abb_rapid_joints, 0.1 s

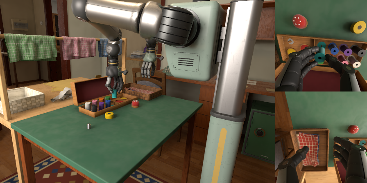R joints 124 56 -122 132 -76 12 73, 401 -269 170, -1 1 -100, 1 100 1, 69, tips 0 -44 145, 23 43 146, 0 43 147, -23 43 146. L joints 103 11 -110 98 -69 10 82, 489 -3 103, -1 -4 -100, 9 100 -4, 23, tips 0 18 144, 23 -15 145, 0 -22 147, -23 -15 145. Torso joints 715. Base. Camera -148 809 389, 49 -83 -27, -85 -52 4
T_ROB_R: MoveAbsJ [124.4,56.1,-121.9,132.1,-75.7,12.4,72.7], vmax, fine, tool0;
T_ROB_R: g_MoveTo 69.0;
T_ROB_R: Set_thumb [0.0,-44.1,144.8];
T_ROB_R: Set_index [23.0,42.6,146.3];
T_ROB_R: Set_middle [0.0,42.6,146.6];
T_ROB_R: Set_ring [-23.0,42.6,146.4];
T_ROB_L: MoveAbsJ [102.6,10.9,-110.0,97.9,-68.5,10.4,82.0], vmax, fine, tool0;
T_ROB_L: g_MoveTo 23.1;
T_ROB_L: Set_thumb [0.0,18.3,143.6];
T_ROB_L: Set_index [23.0,-14.8,145.3];
T_ROB_L: Set_middle [0.0,-22.5,146.9];
T_ROB_L: Set_ring [-23.0,-15.3,145.0];
Set_torso [714.9];
Set_base [0.0,0.0,0.0];

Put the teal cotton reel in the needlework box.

T_ROB_R: g_MoveTo 69.7;
T_ROB_R: Set_thumb [0.0,-44.4,144.8];
T_ROB_R: Set_index [23.0,42.7,146.4];
T_ROB_R: Set_middle [0.0,42.7,146.6];
T_ROB_R: Set_ring [-23.0,42.7,146.4];
T_ROB_L: MoveAbsJ [101.5,10.7,-110.5,97.4,-67.8,9.3,81.7], vmax, fine, tool0;
T_ROB_L: g_MoveTo 8.2;
T_ROB_L: Set_thumb [0.0,12.1,141.4];
T_ROB_L: Set_index [23.0,-14.7,145.3];
T_ROB_L: Set_middle [0.0,-11.8,143.9];
T_ROB_L: Set_ring [-23.0,-14.7,145.3];
Set_base [-0.1,0.0,0.0];
